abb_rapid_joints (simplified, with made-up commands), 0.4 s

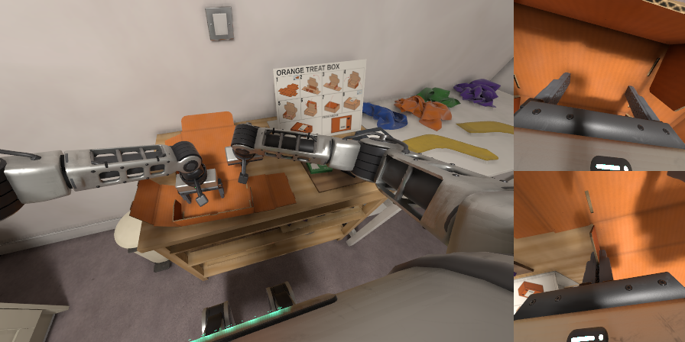R joints 58 24 -76 90 35 -79 68, 534 -85 63, 47 -3 -88, 5 100 -1, 3. L joints 77 21 -107 86 74 -66 67, 455 68 15, 8 -1 -100, 7 100 0, 100. Torso joints 398. Base. Head -15 50. Camera 113 -21 517, 62 -17 -77, -26 -97 0
T_ROB_R: MoveAbsJ [57.9,23.9,-75.8,90.1,35.1,-79.2,67.7], v10, fine, tool0;
T_ROB_R: g_MoveTo 2.6;
T_ROB_L: MoveAbsJ [77.5,21.0,-107.1,86.4,74.3,-66.1,67.2], v10, fine, tool0;
T_ROB_L: g_MoveTo 99.8;
Set_torso [397.8];
Set_base [0.0,0.0,0.0];
Set_head [-15.1,50.0];

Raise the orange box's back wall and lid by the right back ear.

T_ROB_R: MoveAbsJ [55.3,26.5,-76.5,99.2,32.8,-82.5,71.8], v100, fine, tool0;
T_ROB_R: g_MoveTo 3.5;
T_ROB_L: MoveAbsJ [76.0,20.6,-107.8,84.8,72.9,-64.7,68.5], v20, fine, tool0;
T_ROB_L: g_MoveTo 100.0;
Set_torso [397.0];
Set_base [-0.1,0.1,0.0];
